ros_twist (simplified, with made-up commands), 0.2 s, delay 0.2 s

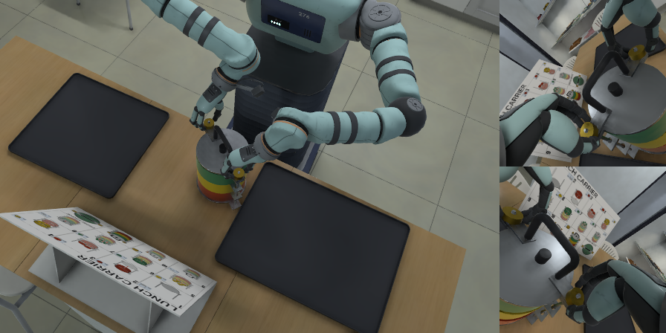R 524 -70 182, 0 0 -100, 86 -51 0, 27, tips 12 20 104, 20 59 105, 6 59 105. L 622 60 184, 0 0 -100, -60 80 0, 24, tips 14 -21 104, 20 -57 105, 5 -59 105. Base. Camera 1118 222 1125, -48 -13 -87, -40 91 8

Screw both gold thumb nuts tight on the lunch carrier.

right_twist: {linear: {x: 0.001, y: 0.000, z: 0.002}, angular: {x: -0.01, y: 0.00, z: 0.97}}
right_gripper: {position: 0.026}
right_thumb: {thumb_x: 0.000, thumb_y: 0.000, thumb_z: 0.000}
right_index: {index_x: 0.000, index_y: 0.000, index_z: 0.000}
right_middle: {middle_x: 0.000, middle_y: 0.000, middle_z: 0.000}
left_twist: {linear: {x: -0.002, y: -0.007, z: 0.000}, angular: {x: 0.01, y: 0.01, z: 1.65}}
left_gripper: {position: 0.024}
left_thumb: {thumb_x: 0.000, thumb_y: 0.000, thumb_z: 0.000}
left_index: {index_x: 0.000, index_y: 0.000, index_z: 0.000}
left_middle: {middle_x: 0.000, middle_y: 0.000, middle_z: 0.000}
cmd_vel: {linear: {x: 0.000, y: 0.000}, angular: {z: 0.00}}
